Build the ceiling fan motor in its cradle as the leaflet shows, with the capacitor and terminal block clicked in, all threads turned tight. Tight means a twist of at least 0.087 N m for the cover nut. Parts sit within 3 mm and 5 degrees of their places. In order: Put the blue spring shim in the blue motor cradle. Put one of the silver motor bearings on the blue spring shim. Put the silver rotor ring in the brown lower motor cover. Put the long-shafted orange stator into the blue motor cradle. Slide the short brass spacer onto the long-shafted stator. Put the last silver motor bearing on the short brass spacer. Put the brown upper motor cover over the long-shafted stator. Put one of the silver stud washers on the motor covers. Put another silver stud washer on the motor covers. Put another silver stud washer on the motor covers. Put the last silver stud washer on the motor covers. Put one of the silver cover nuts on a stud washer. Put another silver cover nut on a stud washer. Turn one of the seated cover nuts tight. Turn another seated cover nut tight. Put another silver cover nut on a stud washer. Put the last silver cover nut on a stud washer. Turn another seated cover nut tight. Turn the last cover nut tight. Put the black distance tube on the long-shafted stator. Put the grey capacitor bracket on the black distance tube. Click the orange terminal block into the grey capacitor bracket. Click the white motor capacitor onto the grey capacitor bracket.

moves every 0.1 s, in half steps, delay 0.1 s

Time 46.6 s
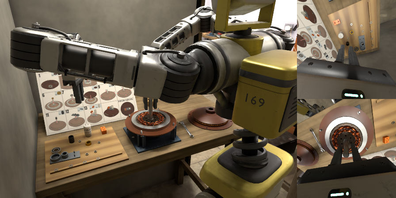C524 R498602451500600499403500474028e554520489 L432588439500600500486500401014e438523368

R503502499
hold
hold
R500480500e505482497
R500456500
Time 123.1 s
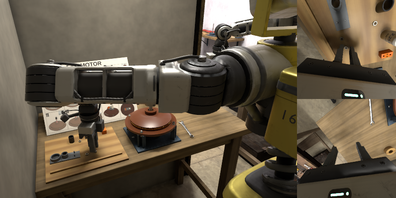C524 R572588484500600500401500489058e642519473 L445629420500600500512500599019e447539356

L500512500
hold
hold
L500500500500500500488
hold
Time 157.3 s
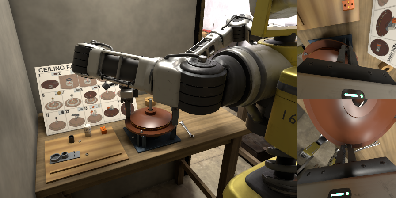C524 R522614442500600500506500600009e581526468 L474614460500600500505500600009e459536393

R497500495500620500504e492482491 L503500505500620500500
R497500497500610500500 L503500503500610500500
R499500497500570500500 L501500503500570500500
R500500500500526500500 L501500503500526500500
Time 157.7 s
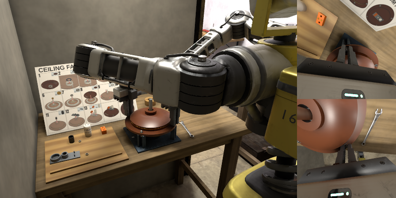C524 R522614441500600500579500561009e579523466 L475614460500600500579500561009e460537394

hold
R500500500500500500500 L500500500
hold
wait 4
L500502500
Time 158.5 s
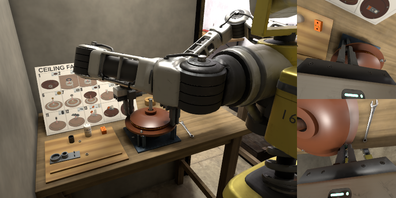C524 R522614441500600500586500551009e579522466 L475614460500600500585500552009e460537394

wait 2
R502500501500452500510 L498502499500452500504
R503500503500402500504 L496502499500404500500
R503500505500382500500 L497502497500384500500
R503500505500382500500 L499500496500382500500e501490498
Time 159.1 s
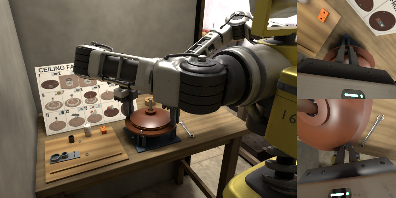C524 R522614441500600500554500584013e580524467 L474615460500600500554500584013e460537393

R501500504500382500500 L499498496500380500500
R499500504500396500494 L501498498500396500494
R500500500500478500500e497498497 L500500500500478500500
R501500498500566500500 L499500502500566500500
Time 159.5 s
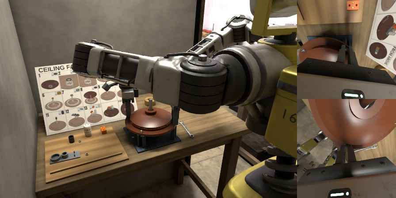C524 R522614442500600500482500598009e581527468 L474615459500600500482500598009e459536393

R499500496500610500500 L501500504500610500500
R499500496500620500497 L501500504500620500497e503502505
R497500495500620500504 L501500504500620500504
R497500497500610500500 L503500503502610501500
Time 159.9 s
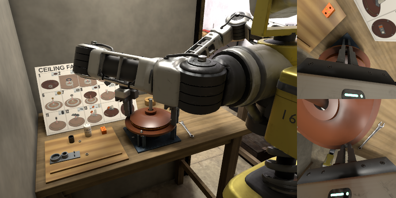C524 R522614441500600500566500575009e579523466 L475615460500600499566500575009e460537394

R499500497500570500500 L501500503502570501500
R500500500500526500500 L501500503500526500500
R500500500
hold
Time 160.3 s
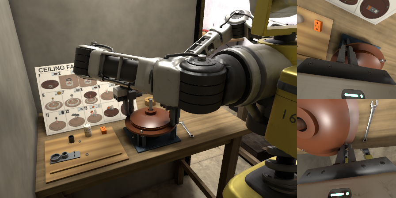C524 R522614441500600500586500551009e579523466 L475615460500600500586500551009e460538394

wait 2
R500500500500516500500 L498500499500452500510
R498500499500530500500 L496500499500402500504
R500500500500524500500 L497500497500382500500e499492496
R500500500 L497500495500382500500
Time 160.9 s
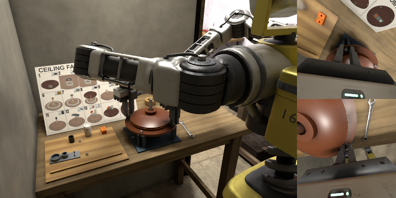C524 R522614441500600500592500540009e578522465 L474615460500600500554500584013e460537393

L500500494500380500500
L501500496500396500494
L500500500500478500500
L499500502500566500500
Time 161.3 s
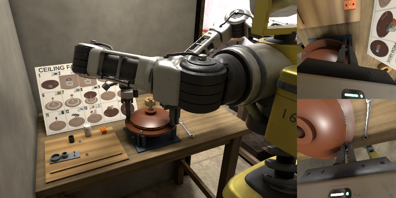C524 R522614441500600500593500538009e578522465 L474615459500600500485500599009e459536393

L501500504500610500500e503500503
L501500504500620500497
L503500505502620501504
L503500503502612501500
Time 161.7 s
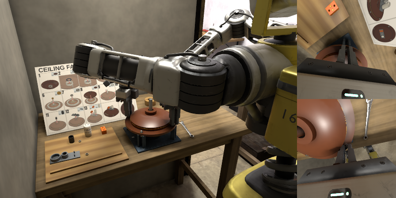C524 R522614441500600500592500538009e578522465 L474615460500600500548500588009e460537393

L501500503500570500500
L500500500500526500500
L500500500
hold
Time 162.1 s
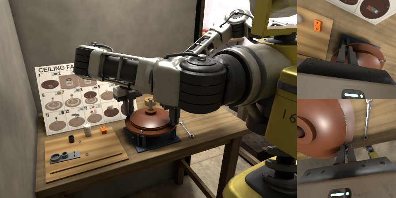C524 R522614441500600500592500538009e578522465 L475615460500600500586500551009e460538393

hold
hold
R500500500500484500510 L498500499500450500510
R502500501500464500504 L496500499500402500504
R502500501500440500500e505504504 L497500497500382500500e500490500
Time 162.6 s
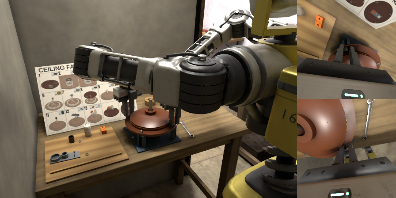C524 R522614441500600500589499545019e579522465 L475615460500600500571500571019e460538393

R501500503500422500500 L497500495500382500500
R501500503500414500500 L501500496500382500500
R501500503500412500500 L501500496500396500494
R501500503500412500500 L500500500500478500500
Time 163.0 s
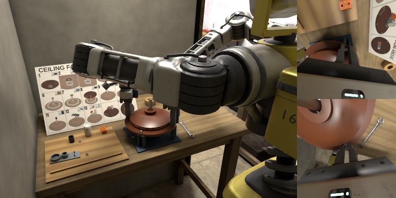C524 R522614441500600500550500586013e580524467 L474615460500600500493500600009e459536393

R501500503500418500494 L499500502500566500500
R501500503500448500500 L499500504500610500500
L501500504500620500497
L501500504500620500500e503500503
